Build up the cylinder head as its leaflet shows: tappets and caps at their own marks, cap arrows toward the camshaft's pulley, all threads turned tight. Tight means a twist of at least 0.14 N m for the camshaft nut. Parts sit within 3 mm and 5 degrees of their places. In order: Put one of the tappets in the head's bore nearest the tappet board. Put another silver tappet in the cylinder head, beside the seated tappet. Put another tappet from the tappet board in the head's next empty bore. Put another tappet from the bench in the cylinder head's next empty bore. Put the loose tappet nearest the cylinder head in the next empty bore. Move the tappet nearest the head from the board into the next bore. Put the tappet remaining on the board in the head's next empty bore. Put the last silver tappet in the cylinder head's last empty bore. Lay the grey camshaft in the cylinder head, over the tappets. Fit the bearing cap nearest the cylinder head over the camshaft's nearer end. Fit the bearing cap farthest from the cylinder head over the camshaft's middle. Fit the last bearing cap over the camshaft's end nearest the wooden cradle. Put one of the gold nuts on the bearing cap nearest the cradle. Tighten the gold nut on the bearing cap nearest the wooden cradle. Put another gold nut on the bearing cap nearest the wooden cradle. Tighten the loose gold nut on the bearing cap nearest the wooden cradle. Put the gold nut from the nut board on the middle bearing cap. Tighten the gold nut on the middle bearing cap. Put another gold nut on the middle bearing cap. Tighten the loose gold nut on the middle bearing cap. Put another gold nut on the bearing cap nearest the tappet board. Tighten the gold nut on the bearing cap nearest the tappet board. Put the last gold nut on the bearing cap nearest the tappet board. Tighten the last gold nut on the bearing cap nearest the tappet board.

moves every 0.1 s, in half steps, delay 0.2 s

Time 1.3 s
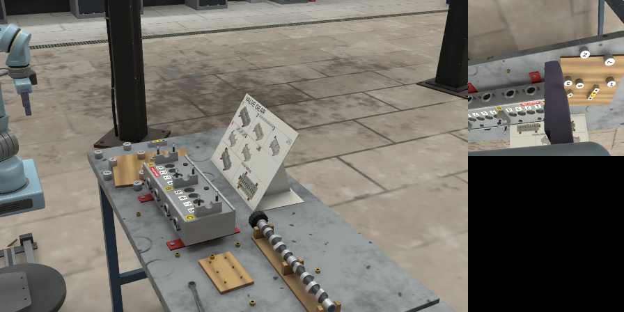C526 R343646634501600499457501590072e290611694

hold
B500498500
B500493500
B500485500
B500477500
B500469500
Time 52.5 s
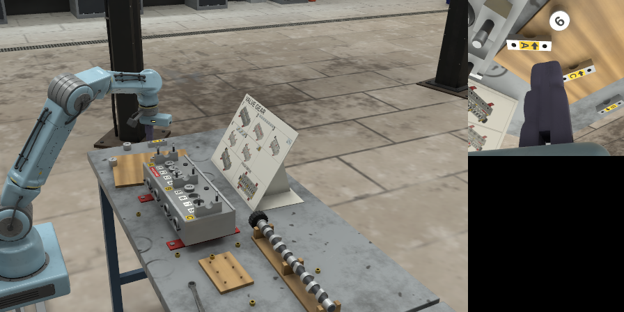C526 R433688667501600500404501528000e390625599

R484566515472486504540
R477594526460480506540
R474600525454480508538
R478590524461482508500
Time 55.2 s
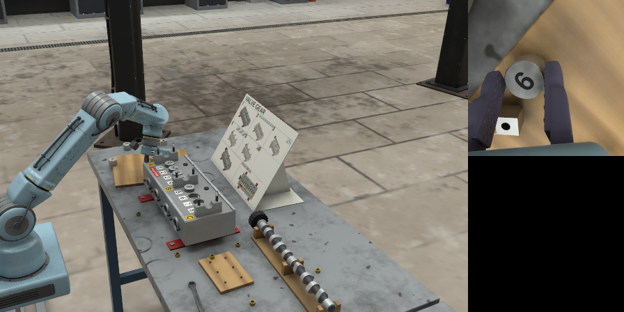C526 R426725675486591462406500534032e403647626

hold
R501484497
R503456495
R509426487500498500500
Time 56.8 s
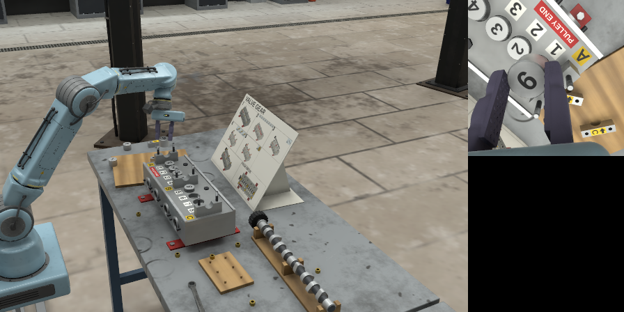C526 R445679644495592461401500513031e393628605

R558500398500480500500
R557506401497480499500
R556518403497480499500
R553540408499482498500
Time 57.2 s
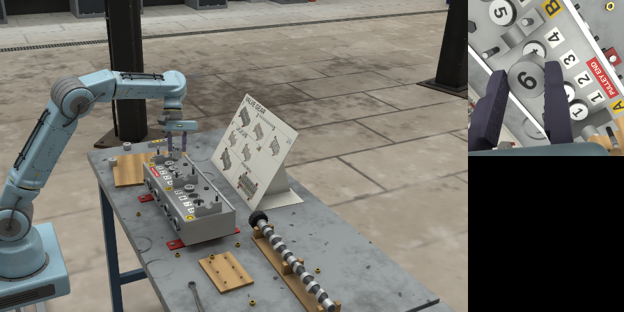C526 R458679622501592460400500498031e393625594

R546560419500484500500e520508456
R534566439500488500500
R524562461499492498500
R511544482499496498500
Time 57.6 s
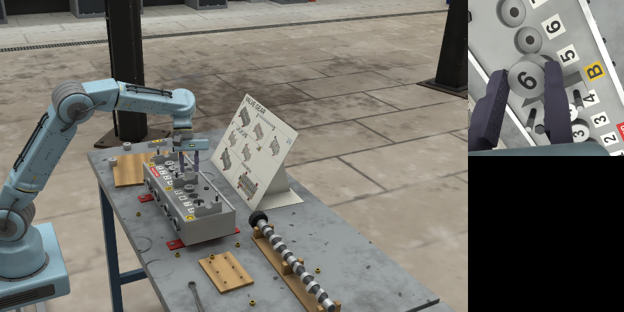C526 R469689603507591460401500485031e395625585

R503520495
hold
hold
hold
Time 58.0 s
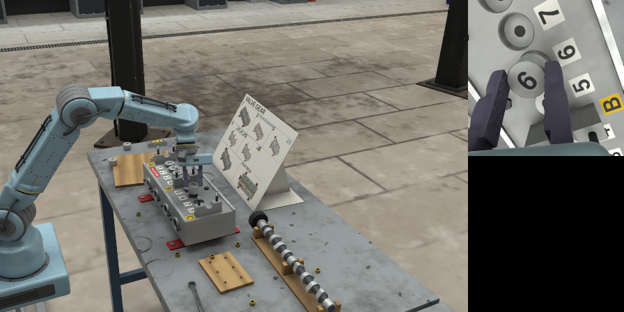C526 R471697599508591460402501482031e398627582

R500514500
R501528502
R503536501
R500532500
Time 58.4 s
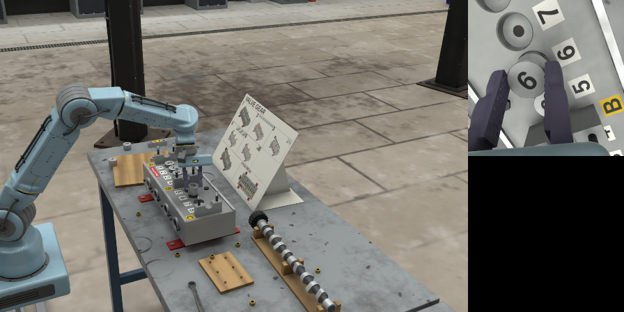C526 R471699599508591460402501482031e399627582

R498518501
hold
R500500500
hold
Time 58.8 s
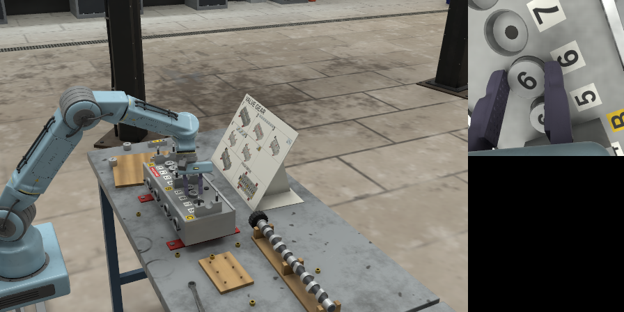C526 R471704599508591460402501482031e401629583

R500502500500500500510
R500502500500500500507
hold
hold
R500494500
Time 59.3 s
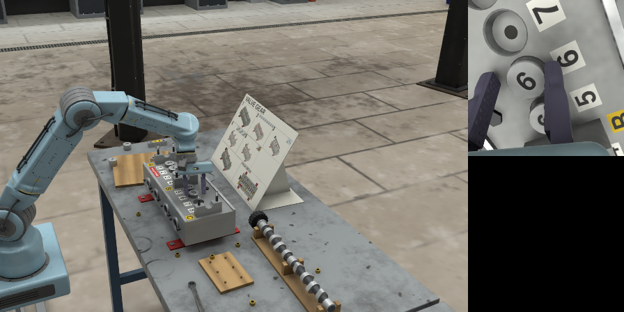C526 R471704599508591460402501482039e401629583

R498474501
R493450504
R479438519502500499500
R466434538506502500500
